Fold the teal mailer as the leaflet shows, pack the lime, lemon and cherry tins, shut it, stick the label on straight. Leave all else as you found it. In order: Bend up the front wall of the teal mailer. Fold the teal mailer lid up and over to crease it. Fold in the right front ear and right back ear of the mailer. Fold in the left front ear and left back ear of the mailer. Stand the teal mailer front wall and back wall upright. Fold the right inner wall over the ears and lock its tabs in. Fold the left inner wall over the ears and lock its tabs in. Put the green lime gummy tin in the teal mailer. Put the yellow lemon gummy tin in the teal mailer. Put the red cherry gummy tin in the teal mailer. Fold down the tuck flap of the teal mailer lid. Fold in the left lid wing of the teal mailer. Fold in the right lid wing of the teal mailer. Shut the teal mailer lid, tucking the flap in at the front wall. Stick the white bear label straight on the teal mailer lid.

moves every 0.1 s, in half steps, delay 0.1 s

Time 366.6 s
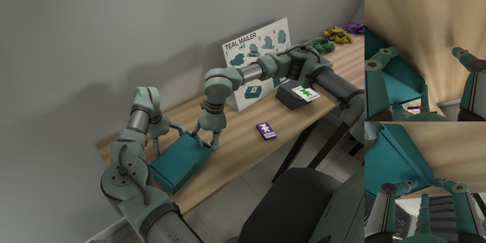C548 R518657361491597476596503473035t500475646i522513646m477513646e590597396 L477664375512598512427500568121t500568647i559466646m441464647e472600297

R504498496 L488458508
R506486497t500500501 L487436510
R508466503t500500501 L490414507
R512446510 L497402503
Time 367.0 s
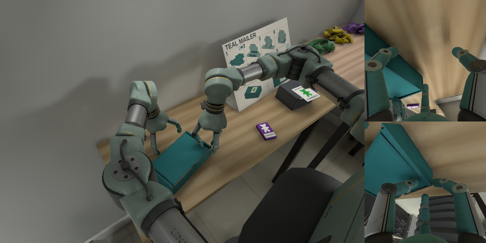C548 R518656361491597476596502473035t500475647i522513646m477513646e590597396 L475658376512598512427500568120t500568647i559466646m441466647e473597298

R512448510t500499500 L500420497
hold
L500478494
hold
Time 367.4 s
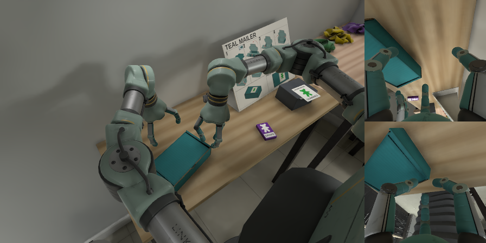C548 R520650362491597476596502473036t500474647i522513646m477513646e592593397 L475647377512599512427500568120t500568647i559466646m441466647e473589298

R499496499
L502498496
hold
hold
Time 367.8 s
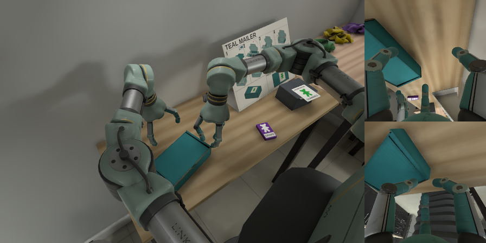C548 R520649363491597476596502473036t500474647i522513646m477513646e592593397 L474647377512599512427500568120t500568647i559466646m441466647e474589299

hold
R499498496
hold
hold
hold
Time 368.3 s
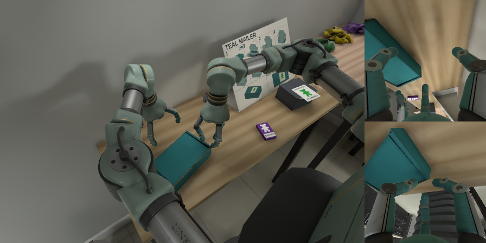C548 R520649362491597476596502473036t500474647i522513646m477513646e592593397 L474647377512599512427500568120t500568647i559466646m441466647e474589299

R545488524508510512500t500502500i499499500m502499500 L502496476504492493500t500497500i496502500m503502500
R589478554515518522500t500504499i496497499m504498499 L503496459510484485500t500489500i489507500m510506500
R631470580523528530500t500501500i499499500m501500500 L502494441513478479500t500489500i489507500m511506500
R647466586526530536500 L506492434516476476500t500492500i489507500m511506500
R653468587526532536500 L505492432515476475500t500495500i489506500m511506500
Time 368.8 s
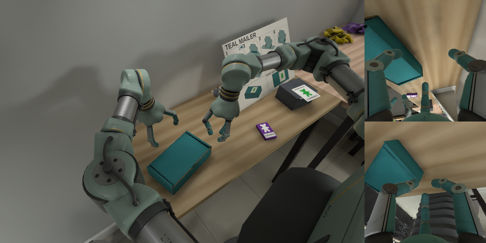C548 R529647369482597483593512466031t500477646i520511646m480512646e608592398 L475647373517597517423502564101t500559647i550471646m449471647e467591292

R653470584526532536500 L503494431516474474500t500496500i489506500m511506500
R653476578526530533500 L502494432515474472500t500494500i489506500m510506500
R653480572525530532500 L502494432515474475500t500492500i490506500m510506500
R657486564525530532500 L502494432515476475500t500491500i490506500m510506500e460556408
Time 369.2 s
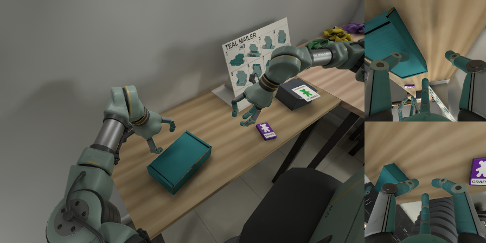C548 R552643383461592501582535455032t500476647i521512646m479512646e644593392 L476646363526592528416508553078t500553647i537479646m462478647e455597276

R658492557523528530500 L502494432515476475500t500489500i490506500m510506500
R661498549523528530500e677482338 L503494434515476475500t500488500i490506500m510506500
R660502542522526529500e655484326 L503494434515474475500t500488500i490505500m510506500
R660504536522526529500 L503496434515474475500t500487500i490506500m511506500
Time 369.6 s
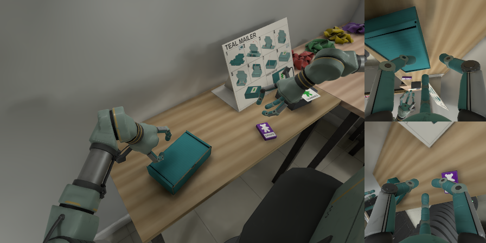C548 R576642394448583519567554449032t500476647i521512646m479512646e676591371 L476645354534586539411516542050t500539647i525486646m473485647e449605261

R658508530520526527500 L503496436515476475500t500487500i490506500m511506500
R658510527520526527500 L501496452510482482500t500487500i496502500m505503500
R658514525520524527500e566506331 L501496472506490489500t500487500i495502500m505503500
R658514525520524527500e547520343 Lt500492497i489506495m511507495
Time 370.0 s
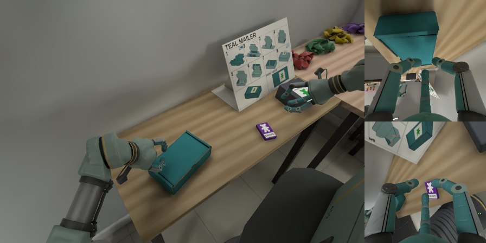C548 R600643400440572535551568447032t500476647i521512646m479512646e695589343 L477645344538578550408524532023t500523647i515492647m485491647e447613246

R661516525519524526500e533548354 Lt500497500i498502500m503502500
R658516525519526526500e520584361 Lt500492497i492505496m509505496
R649516521518524525500 Lt500484492i484509489m516509488
R607510512515516519500 Lt500500501i503498502m496498502
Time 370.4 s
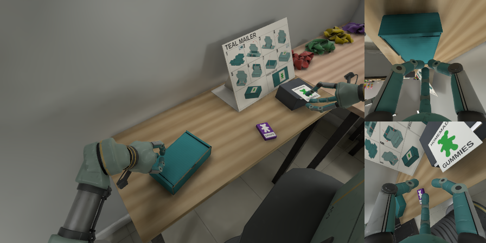C548 R621645404436560548535578449032t500476647i521512646m479512646e702595319 L477645343539577551408526531008t500515646i509495645m491495645e447614245

R562504505 Lt500505503
Lm494496503
hold
hold
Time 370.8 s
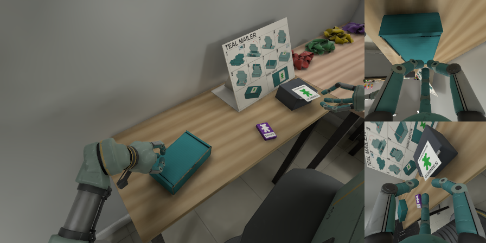C548 R638646406435550558523585452032t500476647i521512646m479512646e702607308 L477644343539577551408526531010t500513646i511494646m489494646e447614245

hold
hold
hold
hold
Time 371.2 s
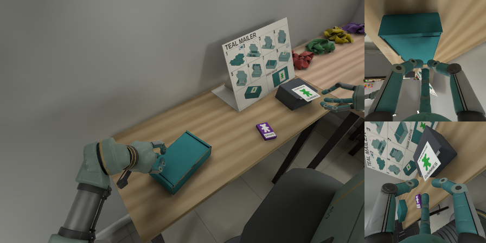C548 R638646407435550558523585452032t500476647i521512646m479512646e702607307 L477645343539577551408526531011t500514647i512493647m488493646e447614245

L497498497
hold
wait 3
R501516510 L500498497
R499536523
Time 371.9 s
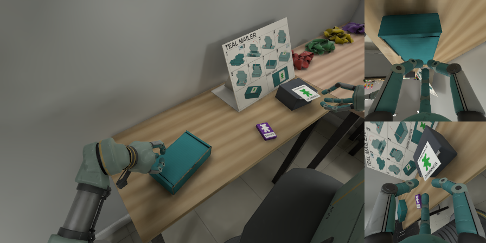C548 R638646407435550558523585452032t500476647i521512646m479512646e702607307 L477645343539577551408526531011t500514647i512493647m488493646e447614245

R495548535
R489548538
R485534539
R482520536 L500498497
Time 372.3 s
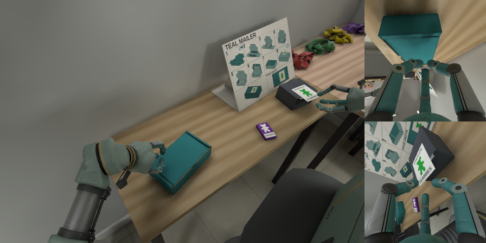C548 R638653411435550558523585453032t500476647i521512646m479512646e701611312 L477645343539577551408526531011t500514647i512493647m488493646e447614245

R483504532499500499500
R487492524496500498500
R492484515493500496500
R496480507492500497500
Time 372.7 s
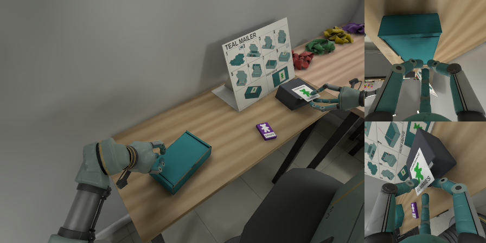C548 R635655417435550557523585452032t500476647i521512646m479512646e700611319 L477645343539577551408526531011t500514647i512493647m488493646e447614245

R499484501493500496500
hold
hold
hold
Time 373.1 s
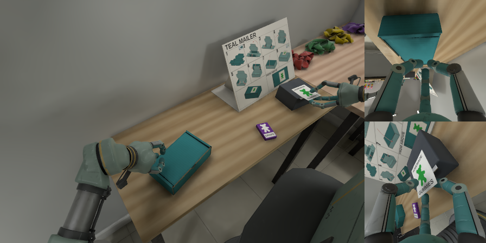C548 R634653418436554555525582449032t500476647i521512646m479512646e700606322 L477645343539577551408526531011t500514647i512493647m488493646e447614245

hold
Rt500505500i496498500m503498500
hold
Rt500505500i496498500m504498500
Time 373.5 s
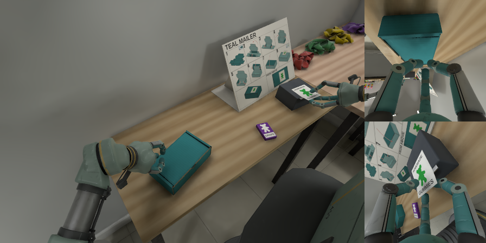C548 R634653418436554555525582448031t500477647i520512646m479512646e700606323 L477645343539577551408526531011t500514647i512493647m488493646e447614245

Rt500505500i496498500m504498500
Rt500505500i496498500m504498500
Rt500505500i496498500m504498500
Rt500505500i496497500m504498500
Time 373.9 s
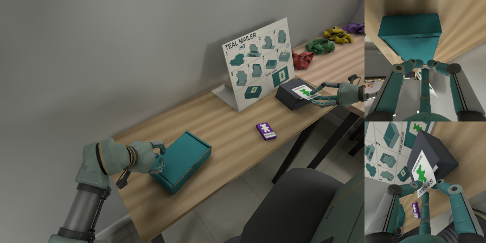C548 R634653418436554555525582448019t500484647i515509647m484510646e700606323 L477645343539577551408526531011t500514647i512493647m488493646e447614245

Rt500505500i496497500m504497500
Rt500505500i496497500m504497500
Rt500505500i495498500m504497500
Rt500501500i495498500m504497500
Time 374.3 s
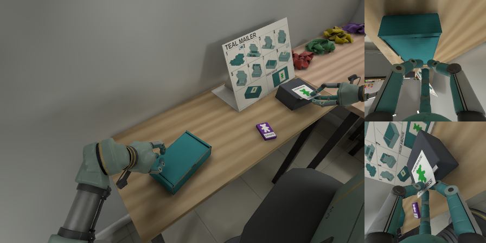C548 R634653418436554555525582448007t500490647i510505647m489507647e700606323 L477645343539577551408526531011t500514647i512493647m488493646e447614245

Ri495497500m505497500
Ri495497499m505496499
Rt500502499i499499499m504497499
Rt500507497i495497496m505497496
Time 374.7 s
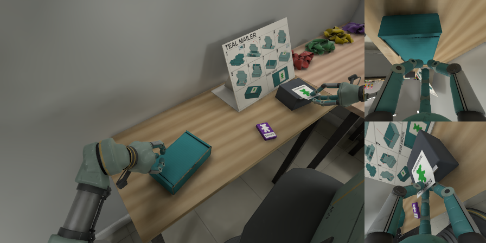C548 R635653418436554555525582449002t500490647i506504647m492505648e700606322 L477645343539577551408526531011t500514647i512493647m488493646e447614245

Rt500510495i490494493m510494493
Rt500512494i487492492m513492492
Rm512492492
R500492497497500500500
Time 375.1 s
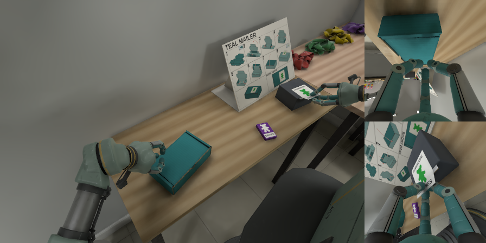C548 R634653418436554555525582449000t500491647i505503646m494504646e700606323 L477645343539577551408526531011t500514647i512493647m488493646e447614245

R500482500496500498500
R498468504489500494500
R496454507483500491500
R492438515475500488500e494428552
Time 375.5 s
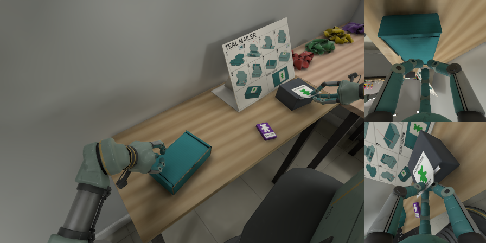C548 R634651418437557553526580446000t500491647i505503646m493504646e700604324 L477645344539577551408526531011t500514647i512493647m488493646e447614245

R488428522469500485500e487422568 Le501502501
R485418531466500485500
R481416535465500483500
R472410532465500483500
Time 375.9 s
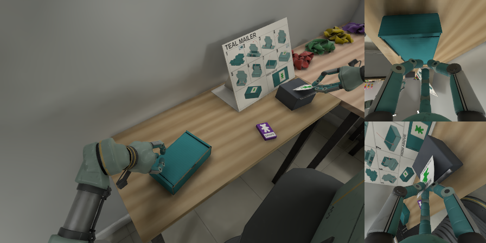C548 R633641422442569543532568434000t500491647i505503646m494504646e699592332 L477645343539577551408526531011t500514647i512493647m488493646e447614245

R460402519465498483500
R432412498472494485500
R396440471483490491500e464482570
R364470452490486495500e466500565
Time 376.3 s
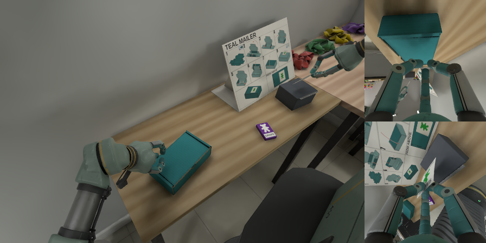C548 R626627425448580529538552424000t500491647i505503646m494504646e694582345 L477645344539577551408526531011t500514647i512493647m488493646e447614245

R343492439497484500500e463516568
R336500434500484500500
R334504434501484501500
R334504434501484501500
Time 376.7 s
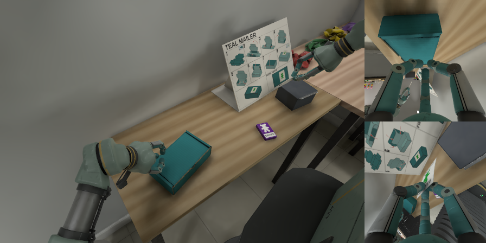C548 R603626416447582523545550426000t500491647i505503646m494504646e688583355 L477645343539577551408526531011t500514647i512493647m488493646e447614245

R334504434500482500500
R335504433500482500500
R335504433500482500500
R335506433500484503500
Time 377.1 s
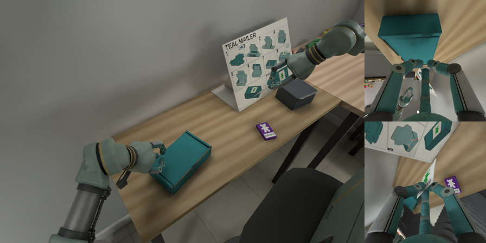C548 R580627408446582519551550430000t500491647i505503646m494504646e677587370 L477645343539577551408526531011t500514647i512493647m488493646e447614245

R334504434500484503500e351548604
R334504434500484503500e339544594
R335504433500484500500
R337504431501484501500
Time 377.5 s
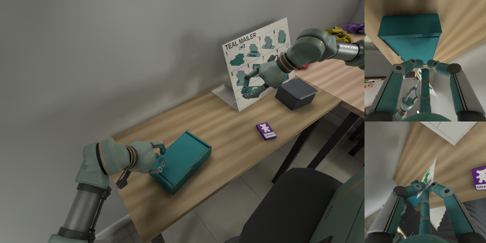C548 R551629397443581513557550435000t500491647i505503646m494504646e656595386 L477645344539577551408526531011t500514647i512493647m488493646e447614245

R342506429500484500500
R351508426501486501500
R362510421500488500500
R375512417501492501500
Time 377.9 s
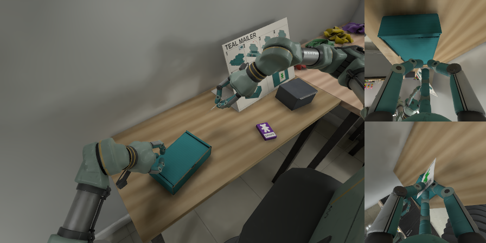C548 R526630386443581508562550440000t500491647i505503646m494504646e630600396 L476645343539577551408526531011t500514647i512493647m488493646e447614245

R388514413
R398516409501496501500
R407516407500498500500
R412518407
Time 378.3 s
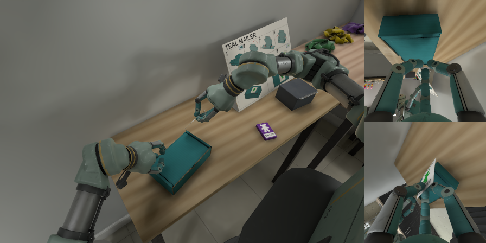C548 R509633373442581507564550442000t500491647i505503646m494504646e607603398 L476645343539577551408526531011t500514647i512493647m488493646e447614244

R417518406
R433516420
R458510446
R481504474
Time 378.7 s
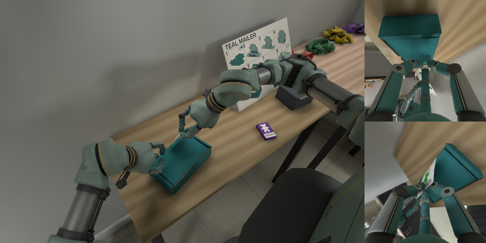C548 R496636359443582506565550442000t500491647i505503646m494504646e587604395 L476645343539577551408526531011t500514647i512493647m488493646e447614244

hold
hold
hold
hold
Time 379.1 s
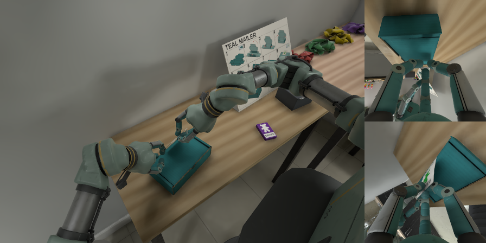C548 R494636357442581506564550442000t500491647i505503646m494504646e584605393 L476645343539577551408526531011t500514647i512493647m488493646e447614244

hold
hold
hold
R504498502
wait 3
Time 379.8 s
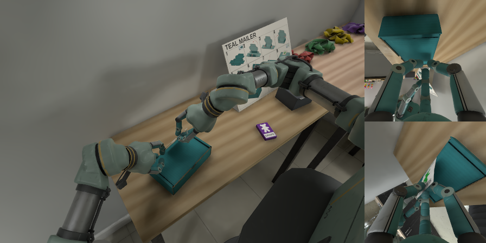C548 R494636358442581506564550442000t500491647i505503646m494504646e584605393 L476645343539577551408526531011t500514647i512493647m488493646e447614244

hold
R504512499 L507500504
R506528497 L512504510
R516540488 L518508516
R528542477 L521510516
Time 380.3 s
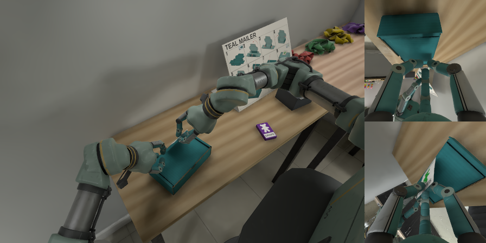C548 R495639358442582506564550442000t500491647i505503646m494504646e584606393 L477645344539577551408526531011t500514647i512493647m488493646e447615245

R533540471 L522510518501500499500
R535540470 L521508516
R528538477 L521508516
R522538482 L519508518
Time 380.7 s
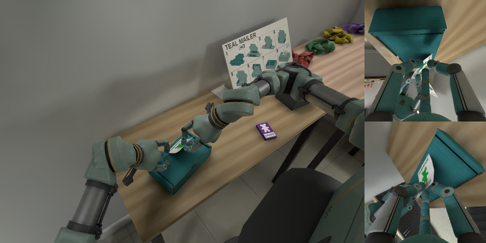C548 R499646354442581506564550442000t500491647i505503646m494504646e586610393 L480647347539576552409526531011t500514647i512493647m488493646e448616248

R514532489 L521510519
R509528492 L519508518
R504516496 L514506512
hold
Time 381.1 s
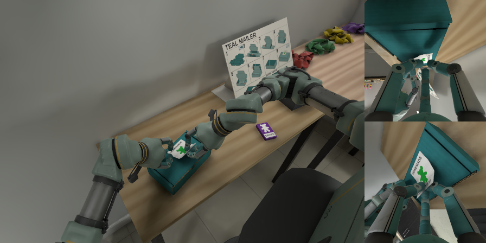C548 R501651352442581506564550442000t500491647i505503646m494504646e588614393 L483649350539576552409526531011t500514647i512493647m488493646e449617251

hold
hold
hold
hold
hold
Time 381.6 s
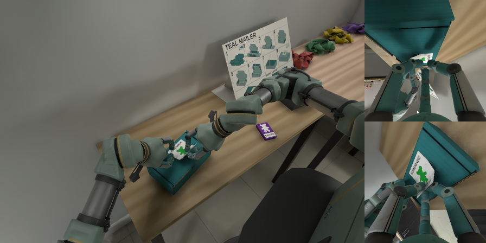C548 R501652352442581506564550442000t500491647i505503646m494504646e588615393 L483649351539576552409526531011t500514647i512493647m488493646e449618252

L503496500
hold
hold
hold
L515502513
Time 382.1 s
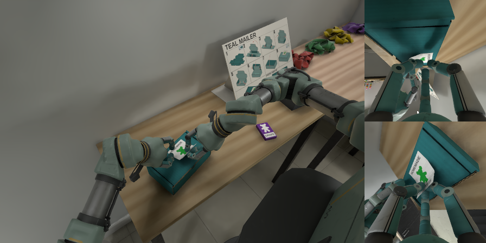C548 R501652352442581506564550442000t500492647i505503646m494504646e588615393 L483649351539576552409526531011t500514647i512493647m488493646e449618252

R500498497 L529506528
R500498497500502500500 L541514538
L543518539
L533524529
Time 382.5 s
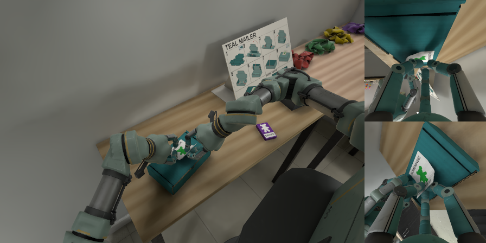C548 R501652352442581506564550442000t500492647i505503646m494504646e588615393 L487651355539576552409526531011t500514647i512493647m488493646e451619256

L522526518
L511528509
L506528503
hold
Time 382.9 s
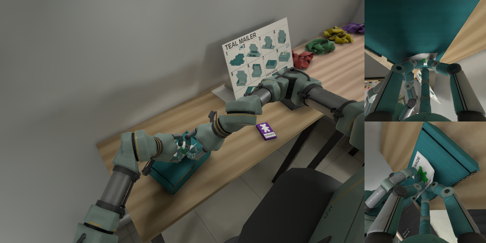C548 R501652352442582507564550442000t500492647i505503646m494504646e588615392 L491654358539576552409526531011t500514647i511493646m488493646e453621260

L503516497i503500501
Lt500503501i504500501
Lt500504502i505501501
Li506501501
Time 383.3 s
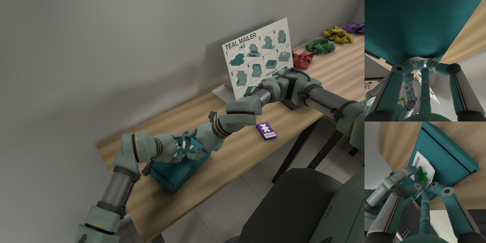C548 R501652352443582507564550442000t500492647i505503646m494504646e588615392 L490655358539576552408526531009t500511645i509492646m488493646e453622260

Lt500505503i507501502
Rt500508496i491494494m509495495 Lt500506503
Rt500503499i497498498m503498498 Li508501502
R501496499t500499500i501500500m499500500 Lt500507503i509501502
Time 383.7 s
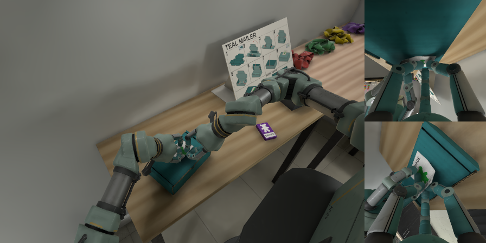C548 R501652352443582507564550442000t500492647i505503646m494504646e588615392 L490655358539576552408526531009t500511645i509493645m488493646e453622260

Rt500498500i502501500m498501500 Lt500508504i509501503
Rt500497500i503501500m497501500 Li509501503
Rt500496499i503502499m497502499 Lt500509504i509501503
Rt500489499i513507499m489506499 Lt500509504i510500503
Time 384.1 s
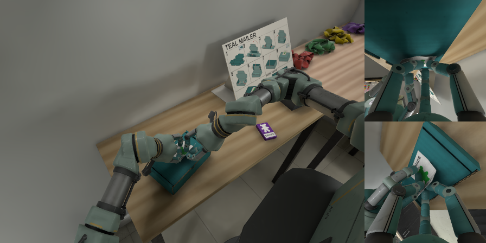C548 R501652352442581507564550442005t500488647i507505647m491506647e588615392 L490655358539576553408526531009t500511645i510494645m488493646e453622260

Rt500487500i519510499m484509500
Ri520509499m483508500 Lt500510504i511500503
Rt500495500i517507500m488505500 Li511500504
Ri504501501m492503500 Lt500511504i511499504
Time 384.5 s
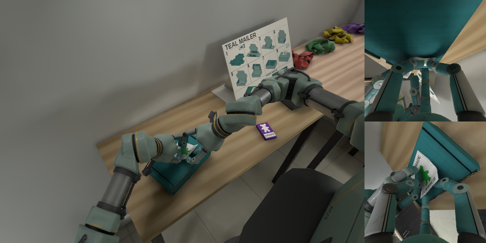C548 R501652352442581507564550442034t500476647i522513645m479513646e588615392 L490655358539576553408526531009t500512646i510494645m488493646e453622260

R504496493i497498502
R509496489i494497501m495501501 Li512498504
R516492485m501499501 Lt500511505i512498504
R522490482m505497501
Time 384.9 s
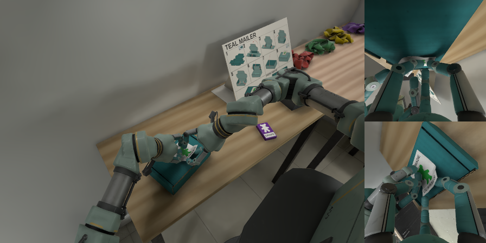C548 R502652351442581507564550442041t500474647i524514647m472516646e588615392 L491655358539576552409526531010t500512646i511495646m488493646e453622260

R526482478495500494500m506497500 Lt500512505i512497505
R531476471489500488500m504498500 Li512497505
R533470468482500481500 Li513497505
R539464471478500477500 Lt500513504
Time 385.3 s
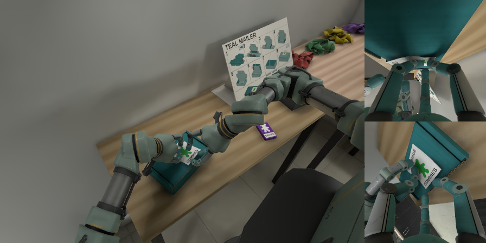C548 R506649348445583504565546440036t500474647i523513646m477513646e588614393 L491655358539576552409526531010t500513646i511495646m488493646e453622260

R554462502478500474500 Li513496504
R568462537478498474500 Lt500513505i513495505
R580462570478498474500 L501508499
R582462587477498475500 L501500499t500513505i514495505
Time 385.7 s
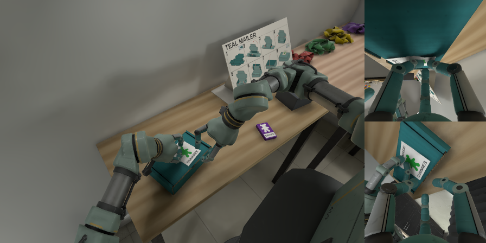C548 R514644348457590495571530436035t500474647i522513646m478513646e590609394 L491655358539575552409526531011t500513646i511495646m488493646e453622260

R575462597477498475500 L501486499i514494505
R566460602477498475500 L501474499
R561460605478498477500 L502462496i510496503
R558462599479500478500 L502454496t500503500i506498501
